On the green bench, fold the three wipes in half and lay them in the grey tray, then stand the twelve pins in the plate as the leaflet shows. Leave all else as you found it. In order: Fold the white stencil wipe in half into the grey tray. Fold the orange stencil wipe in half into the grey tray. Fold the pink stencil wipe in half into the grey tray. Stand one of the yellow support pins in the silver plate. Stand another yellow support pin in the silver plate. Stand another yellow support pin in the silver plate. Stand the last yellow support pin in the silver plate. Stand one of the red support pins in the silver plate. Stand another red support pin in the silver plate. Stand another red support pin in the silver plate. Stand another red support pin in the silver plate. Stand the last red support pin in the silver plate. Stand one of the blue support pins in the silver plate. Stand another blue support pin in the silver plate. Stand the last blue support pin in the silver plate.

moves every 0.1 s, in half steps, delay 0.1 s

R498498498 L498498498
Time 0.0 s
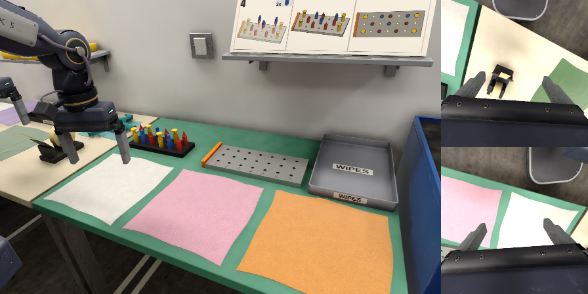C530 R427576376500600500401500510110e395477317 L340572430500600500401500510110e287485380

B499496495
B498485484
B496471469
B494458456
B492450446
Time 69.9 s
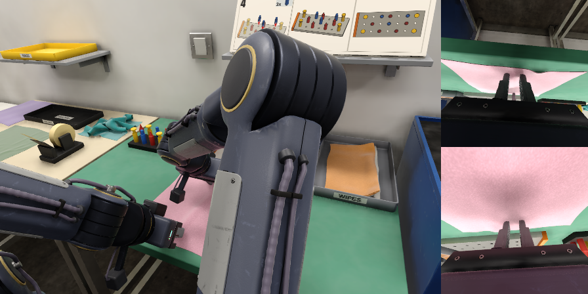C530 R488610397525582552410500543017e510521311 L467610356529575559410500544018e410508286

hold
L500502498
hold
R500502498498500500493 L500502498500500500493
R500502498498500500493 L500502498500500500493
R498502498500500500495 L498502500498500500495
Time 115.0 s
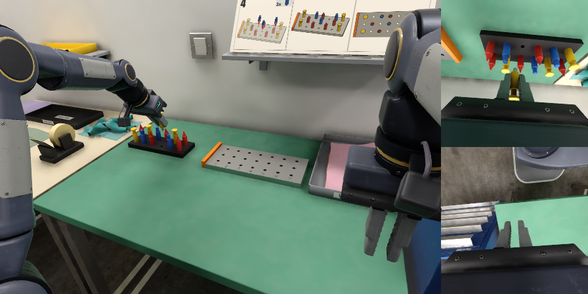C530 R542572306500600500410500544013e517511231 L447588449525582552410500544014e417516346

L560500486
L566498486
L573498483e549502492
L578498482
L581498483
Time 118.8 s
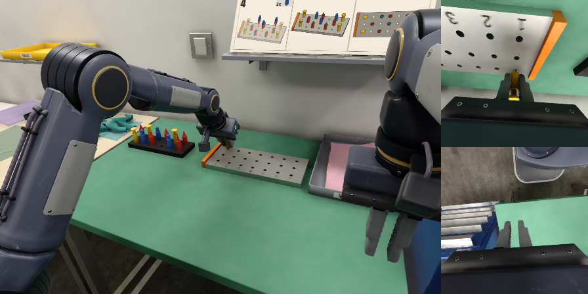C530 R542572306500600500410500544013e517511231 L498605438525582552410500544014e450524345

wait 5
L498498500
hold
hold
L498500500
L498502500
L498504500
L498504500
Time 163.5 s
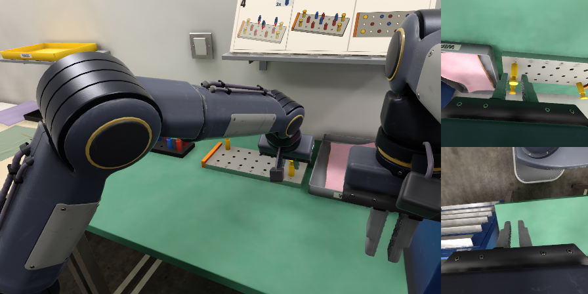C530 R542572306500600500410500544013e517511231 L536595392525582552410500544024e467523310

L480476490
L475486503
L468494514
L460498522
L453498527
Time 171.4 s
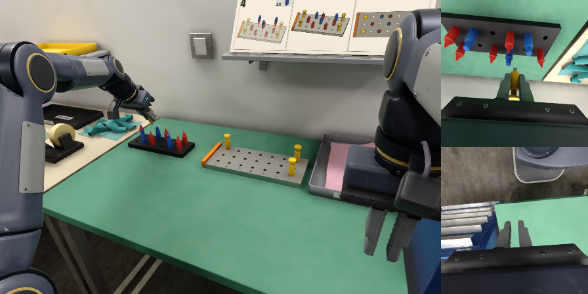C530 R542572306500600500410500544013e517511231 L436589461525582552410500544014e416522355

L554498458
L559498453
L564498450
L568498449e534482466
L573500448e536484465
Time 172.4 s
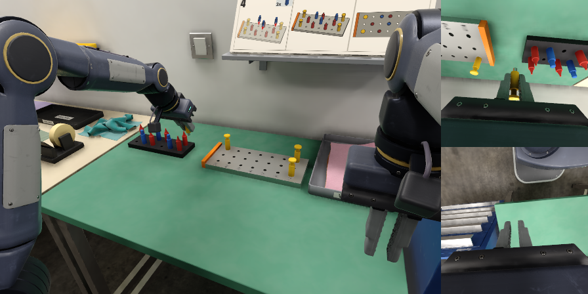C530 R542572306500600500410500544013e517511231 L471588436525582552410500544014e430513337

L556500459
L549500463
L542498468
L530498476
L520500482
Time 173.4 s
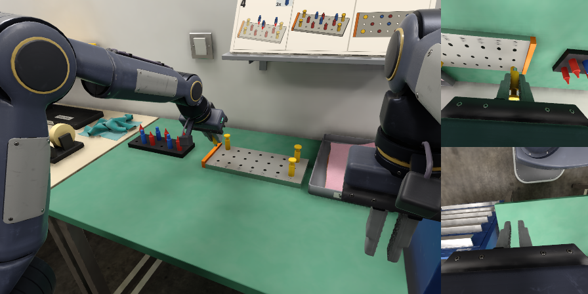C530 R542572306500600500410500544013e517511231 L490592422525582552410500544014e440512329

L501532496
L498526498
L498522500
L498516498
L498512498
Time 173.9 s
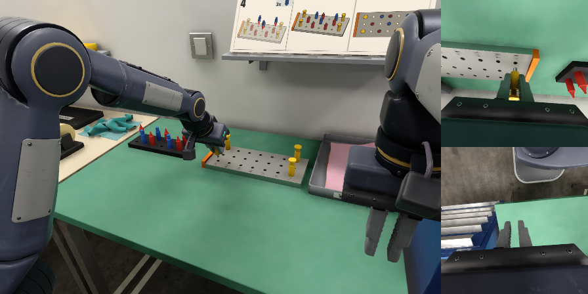C530 R542572306500600500410500544013e517511231 L490601422525582552410500544014e443514332

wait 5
L498500500
hold
L498498500
L498498500
hold
hold
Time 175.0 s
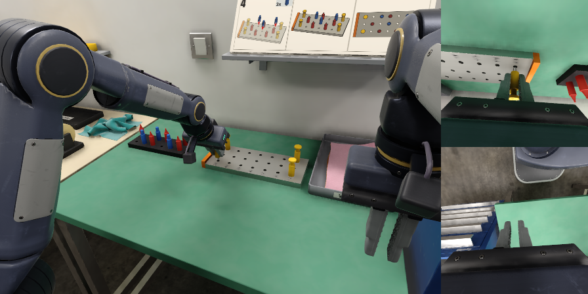C530 R542572306500600500410500544013e517511231 L490603422525582552410500544014e443515332

L498500500
L498502500
L498504498
L498504498
L498506500
L498506500
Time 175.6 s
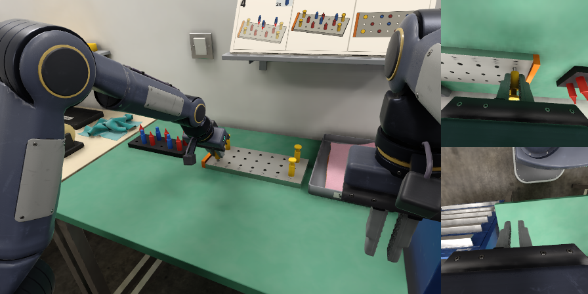C530 R542572306500600500410500544013e517511231 L490604422525582552410500544014e443515333

L498504498
L498502498
hold
hold
hold
L498502500
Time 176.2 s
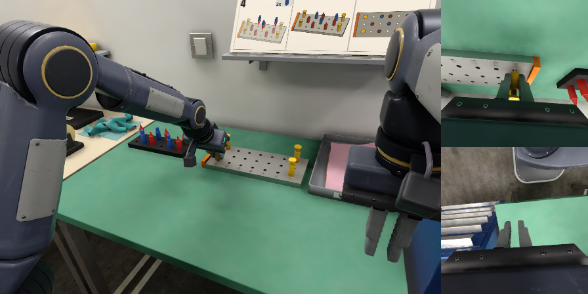C530 R542572306500600500410500544013e517511231 L490605422525582552410500544014e444515333

L498506500
L498506500
L498506500
hold
hold
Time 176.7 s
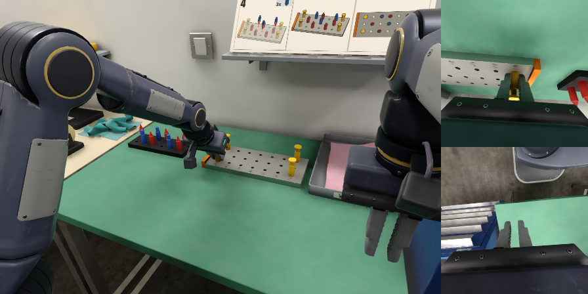C530 R542572306500600500410500544013e517511231 L490606422525582552410500544014e444516334

L498502498500498500510
hold
hold
hold
hold
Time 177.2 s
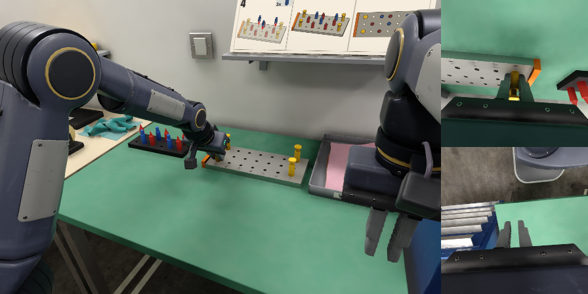C530 R542572306500600500410500544013e517511232 L490606422525582552410500543018e445516333

hold
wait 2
L497492495
L494486490
L491476486
L488468481
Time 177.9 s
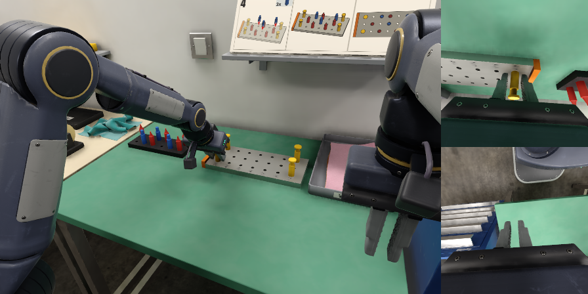C530 R542572306500600500410500544013e517511231 L490605421525582552410500543024e444515332

L489464475
L487458473
L485456472
L484458472e477486464
L483466482e481490473
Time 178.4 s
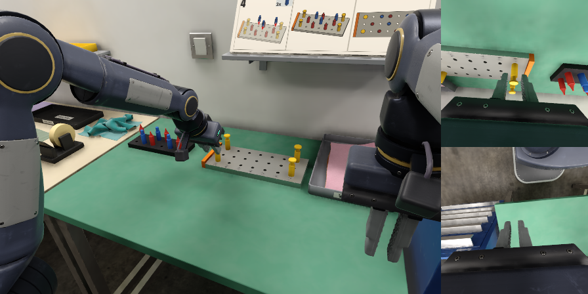C530 R542572306500600500410500544013e517511232 L487595415525582552410500543024e437510324

L481474492
L474488507
L466496517
L453498529
L443498537
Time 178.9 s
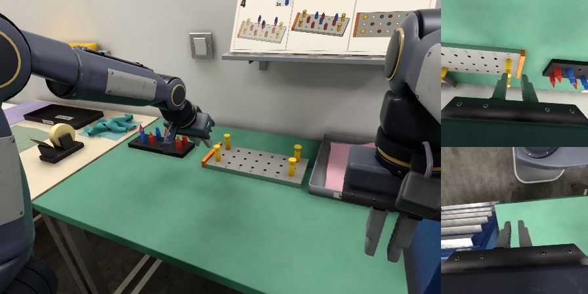C530 R542572306500600500410500544013e517511232 L480590414525582552410500543024e431508322

L436498541
L434498541
L436498540
L441498536
L451498530
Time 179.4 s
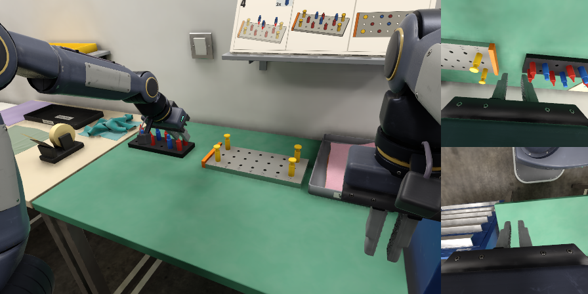C530 R542572306500600500410500544013e517511232 L464589426525582552410500543024e422509329

L462500525
L475506519
L488514518
L500522518
L506528520
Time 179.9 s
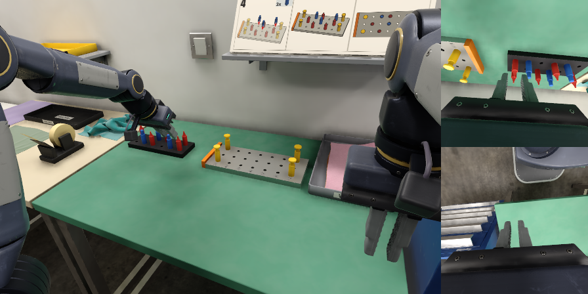C530 R542572306500600500410500544013e517511232 L455591433525582552410500543024e419511335

L508530518
L510532519
L508530518
L509528516
L505522513
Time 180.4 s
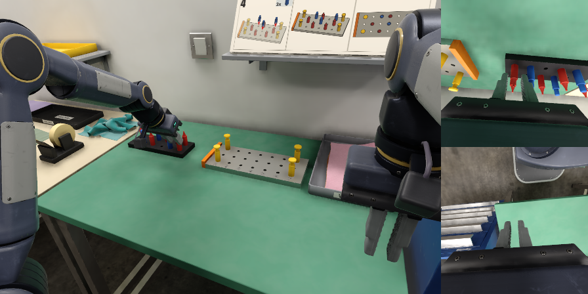C530 R542572306500600500410500544013e517511231 L457600439525582552410500543024e424514342

L504518509
L503510507
L501506504
L502502500
hold
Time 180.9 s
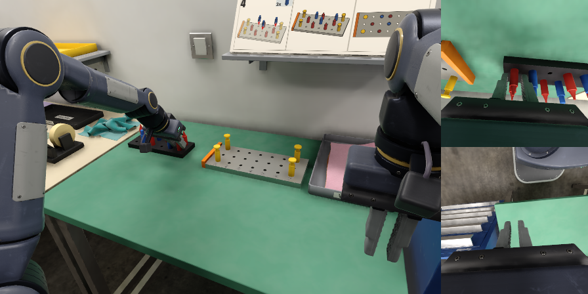C530 R542572306500600500410500544013e517511231 L459605442525582552410500543024e425517346

hold
hold
L498498500500500500475
hold
hold
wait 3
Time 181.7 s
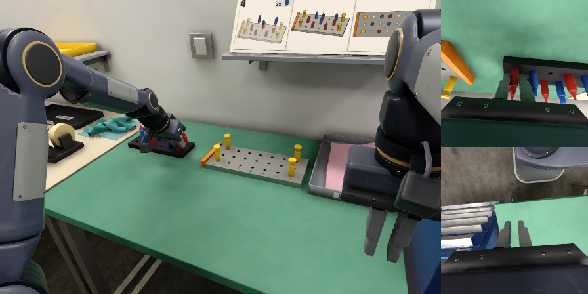C530 R542572306500600500410500544013e517511231 L459605442525582552410500543015e426517347

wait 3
L498496498
L498492498
L498490498
L500486498
L500480500
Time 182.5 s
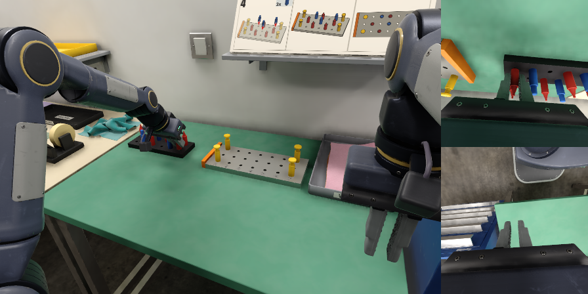C530 R542572306500600500410500544013e517511231 L459603442525582552410500543014e425517346

L498476500
L498474498
L500466498
L502460498e505492485
L503458497
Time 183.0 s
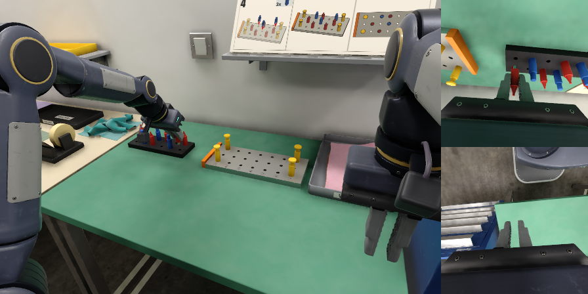C530 R542572306500600500410500544013e517511231 L459596442525582552410500543014e425515343

L505458497
L507466497
L509478496
L515486495
L522496494
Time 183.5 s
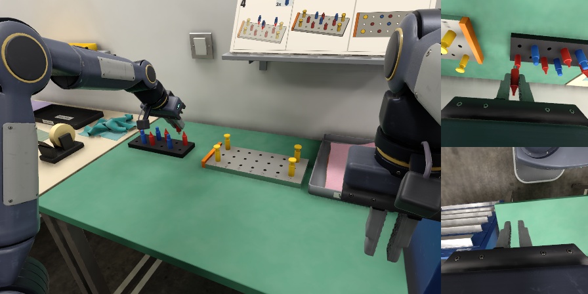C530 R542572306500600500410500544013e517511231 L461587441525582552410500543014e425513340

L535500491
L548498488
L557498484
L565498481
L574498481
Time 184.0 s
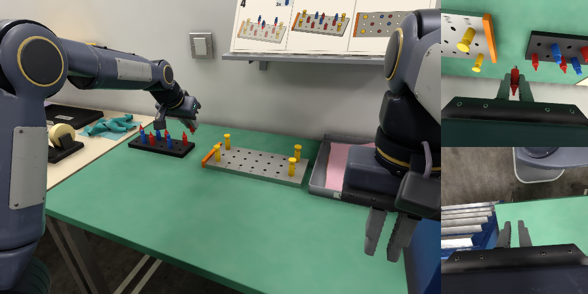C530 R542572306500600500410500544013e517511231 L474587438525582552410500543014e432514339

L580500480
L582498481
L582498479
L582498479500502500500
L580498480
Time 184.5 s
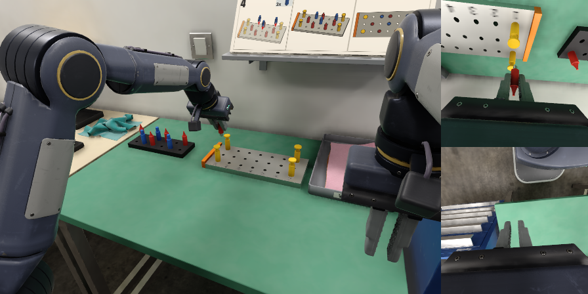C530 R542572306500600500410500544013e517511231 L496587433524582552410500543014e445517336

L574500481e552522489
L567498482
L561498482
L548498488
L539498490
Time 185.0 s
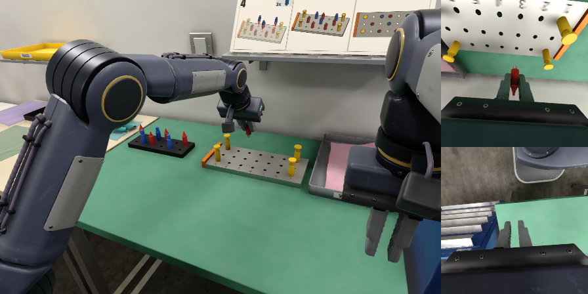C530 R542572306500600500410500544013e517511231 L515587428525582552410500544014e458522334

L528500494
L515508495
L507514495
L505526497
L505534497
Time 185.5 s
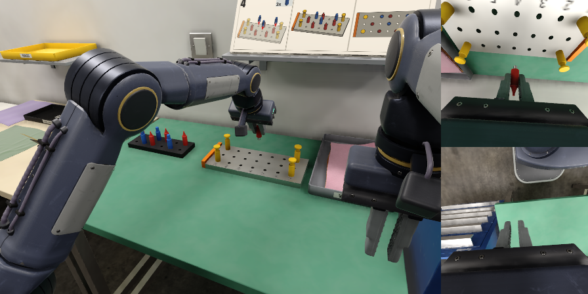C530 R542572306500600500410500544013e517511231 L521590427525582552410500544014e462525334

L502534498
L500532498
L498528498
L498520500
L498514500
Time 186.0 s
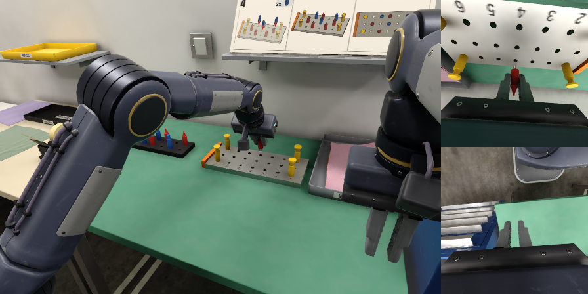C530 R542572306500600500410500544013e517511231 L522599426525582552410500544014e465528334

L498512500
hold
hold
hold
L498500498
hold
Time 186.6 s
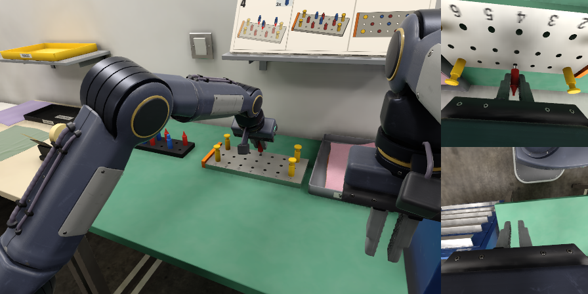C530 R542572306500600500410500544013e517511231 L522601427525582552410500544014e465529335

L498502498
L498504500
L498506500
L496506499
hold
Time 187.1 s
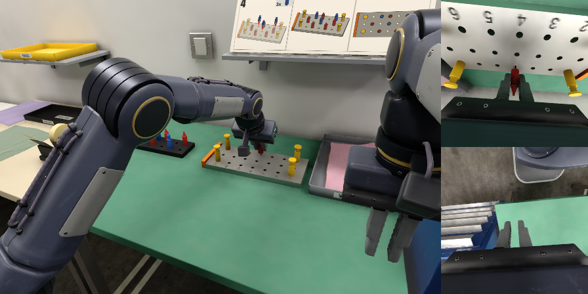C530 R542572306500600500410500544013e517511231 L522603426525582552410500544014e466529335

L498500500
L498500500
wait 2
L498498498
hold
L498502500
L498506500
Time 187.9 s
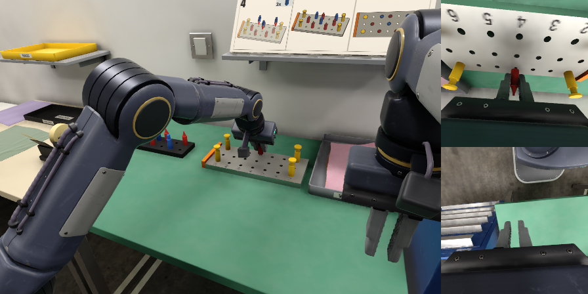C530 R542572306500600500410500544013e517511231 L522603426525582552410500544014e466529335

L498506500
L498504498
L497502497
hold
L498502500
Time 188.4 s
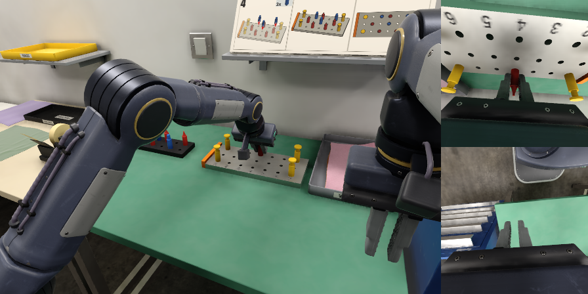C530 R542572306500600500410500544013e517511231 L522605426525582552410500544014e466529335

hold
L498502500500500500510
hold
hold
hold
hold
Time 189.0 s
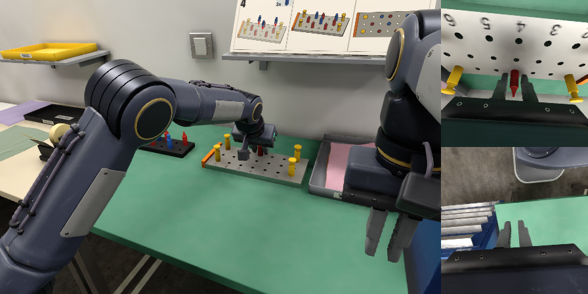C530 R542572306500600500410500544013e517511231 L522605426525582552410500544024e466530335

hold
L497490495
L495484493
L493478486
L490472481
L487466477
